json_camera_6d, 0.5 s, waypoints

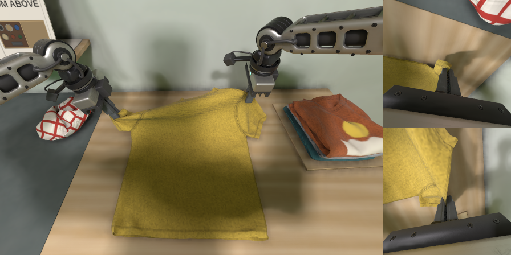R 178 -92 581, -1 50 87, -1 -87 50, 3. L -231 -42 563, 28 54 79, -8 -81 58, 4. Base. Head 0 48. Camera 1267, 0 -67 -74
{"right": {"position": [0.178, -0.092, 0.581], "rotation": [-1.000, 0.004, -0.009, -0.008, -0.867, 0.498], "gripper": 0.003}, "left": {"position": [-0.231, -0.042, 0.563], "rotation": [-0.956, 0.224, 0.190, -0.076, -0.813, 0.577], "gripper": 0.004}, "base": [0.000, 0.000, 0.000], "head": [-0.001, 0.837]}

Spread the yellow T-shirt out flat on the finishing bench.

{"right": {"position": [0.178, -0.087, 0.616], "rotation": [-1.000, 0.003, -0.009, -0.007, -0.872, 0.489], "gripper": 0.003}, "left": {"position": [-0.231, -0.048, 0.594], "rotation": [-0.950, 0.295, 0.100, -0.172, -0.766, 0.620], "gripper": 0.004}, "base": [0.001, 0.000, 0.000], "head": [-0.002, 0.835]}
